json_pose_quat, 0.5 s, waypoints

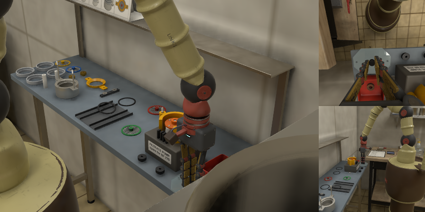R 370 -341 36, 0 0 -100, 36 93 0, 18. Camera -467 -687 748, 78 41 -48, 47 -88 0
{"arm": {"position": [0.370, -0.341, 0.036], "rotation": [0.002, -0.182, -0.983, 0.000], "gripper": 0.018}}

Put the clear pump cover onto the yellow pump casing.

{"arm": {"position": [0.398, -0.313, 0.161], "rotation": [0.000, -0.182, -0.983, 0.002], "gripper": 0.014}}
